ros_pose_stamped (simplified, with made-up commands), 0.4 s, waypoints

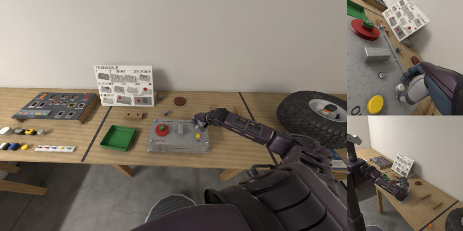R 436 -289 119, 0 0 -100, 99 14 0, 26, tips 13 19 105, 20 58 105, 5 58 106, -8 34 54, -18 33 48. Base. Head -20 50. Camera 123 -30 669, 60 -22 -77, -34 -94 0
pose: {position: {x: 0.4361, y: -0.2890, z: 0.1189}, orientation: {x: -0.655, y: -0.756, z: -0.001, w: 0.000}}
gripper: {position: 0.0265}
thumb: {thumb_x: 0.0126, thumb_y: 0.0191, thumb_z: 0.1048}
index: {index_x: 0.0198, index_y: 0.0578, index_z: 0.1054}
middle: {middle_x: 0.0051, middle_y: 0.0585, middle_z: 0.1058}
ring: {ring_x: -0.0080, ring_y: 0.0337, ring_z: 0.0539}
little: {little_x: -0.0177, little_y: 0.0331, little_z: 0.0481}
base: {forward: 0.0000, left: 0.0000, turn_left: 0.000}
head: {pan: -0.349, tilt: 0.873}

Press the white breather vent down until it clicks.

pose: {position: {x: 0.4360, y: -0.2891, z: 0.1462}, orientation: {x: -0.656, y: -0.755, z: -0.001, w: 0.000}}
gripper: {position: 0.0259}
thumb: {thumb_x: 0.0127, thumb_y: 0.0193, thumb_z: 0.1051}
index: {index_x: 0.0197, index_y: 0.0583, index_z: 0.1053}
middle: {middle_x: 0.0050, middle_y: 0.0591, middle_z: 0.1058}
ring: {ring_x: -0.0080, ring_y: 0.0337, ring_z: 0.0549}
little: {little_x: -0.0179, little_y: 0.0331, little_z: 0.0498}
base: {forward: -0.0005, left: 0.0009, turn_left: 0.000}
